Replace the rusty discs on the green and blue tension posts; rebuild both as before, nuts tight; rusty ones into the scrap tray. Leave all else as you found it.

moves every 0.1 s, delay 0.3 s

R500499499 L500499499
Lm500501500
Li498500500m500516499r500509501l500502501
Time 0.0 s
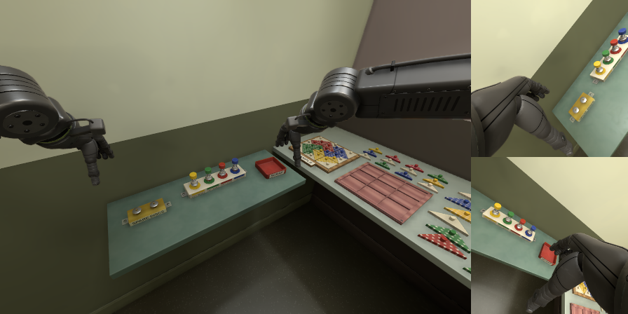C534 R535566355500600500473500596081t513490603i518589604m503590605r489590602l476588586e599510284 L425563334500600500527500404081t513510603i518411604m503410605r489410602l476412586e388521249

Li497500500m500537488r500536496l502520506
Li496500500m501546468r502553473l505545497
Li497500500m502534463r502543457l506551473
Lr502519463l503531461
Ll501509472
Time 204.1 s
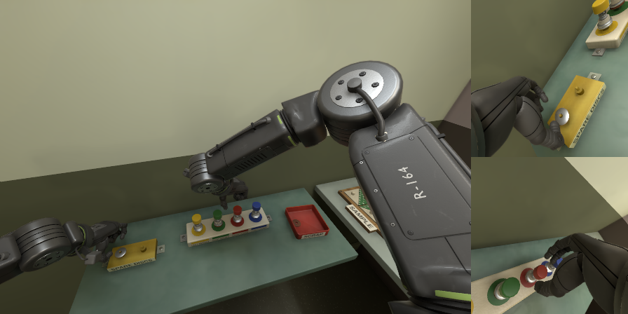C534 R496607348500600500567500575040t512513604i520565606m505566605r491534555l482533550e542522315 L418624323500600500486500401023t513486590i514436592m505463562r492466555l482467550e375562238

R493526497
R499522499
hold
hold
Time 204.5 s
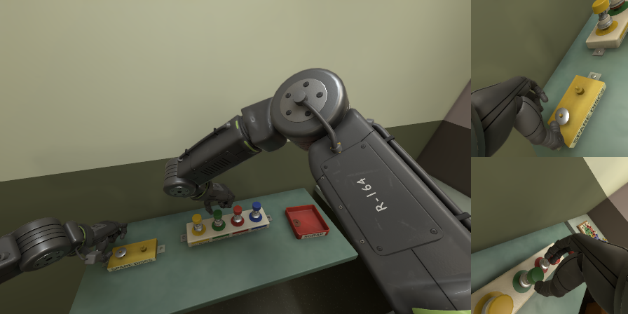C534 R487611346500600500582500557040t512513604i520565606m505566605r491534555l482533550e527525313 L418624323500600500486500401023t513486590i514436592m505463562r492466555l482467550e375562238

R501501499
hold
hold
hold
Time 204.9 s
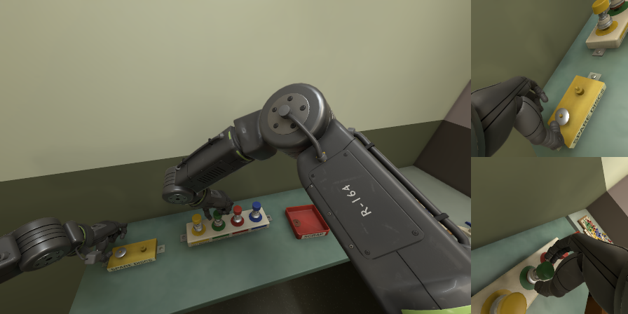C534 R486617346500600500584500555040t512513604i520565606m505566605r491534555l482533550e524528314 L418624323500600500486500401023t513486590i514436592m505463562r492466555l482467550e375562238

Rt500503500i500497500m500497500
Rt500505500i500494500m500495500
Rm500495500
Rt500504500i500494500m500495500
Rt500504500i500494500m500495500
Rt500504500i500494500m500495500
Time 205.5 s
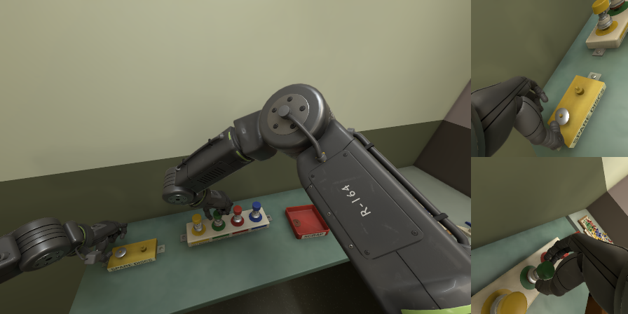C534 R486617346500600500584500555033t512516604i520561606m505562605r491534555l482533550e524529314 L418624323500600500486500401023t513486590i514436592m505463562r492466555l482467550e375562238

Rt500504500i500494500m500495500
Rt500499500i500498500m500499500
Rt501508498i499495498m500496498r500500499
Rt502517495i498491496m500492496r500500497l500500498
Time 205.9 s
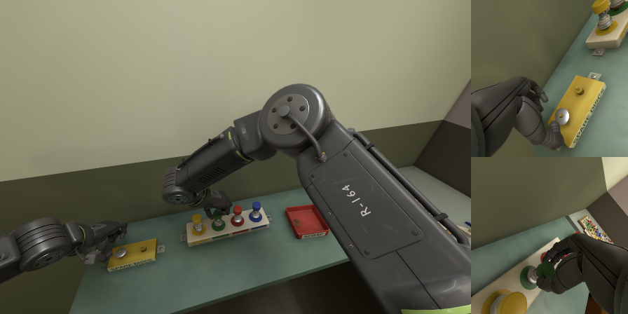C534 R486617346500600500584500555023t512520605i520555606m505557606r491534555l482533550e524529314 L418624323500600500486500401023t513486590i514436592m505463562r492466555l482467550e375562238

R501500499500498500500t502523493i498488496m500489496
R501499499500489500500t502521493m500490496l501500498
R501499499500476500500t502521493i498488496m500490496r500500498l501501498
R501499500500458500500r500500498
R501499500500443500500t500521493r500500498l500500498e544498511
R501499499500434501500e562508517
